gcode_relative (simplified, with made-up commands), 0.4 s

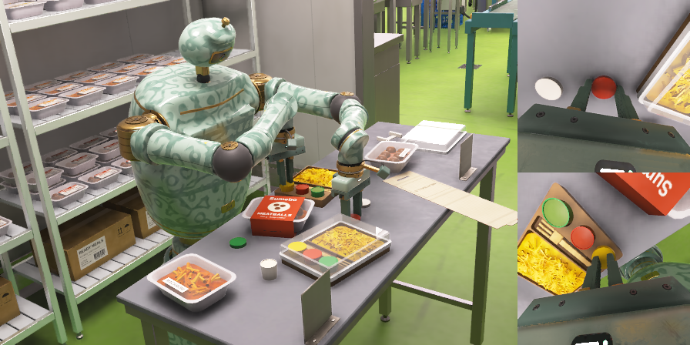R 346 58 53, 1 0 -100, -38 -93 0, 13. L 580 28 12, 0 0 -100, 1 -100 0, 42. Base. Camera 1322 -1128 721, -62 68 -38, 76 64 -9

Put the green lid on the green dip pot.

T1 G91 G1 X10.2 Y-45.8 Z27.2 A0.0 B0.1 C0.5 S52.8
T2 G91 G1 X-0.6 Y0.3 Z14.9 A0.0 B0.0 C0.0 S38.2
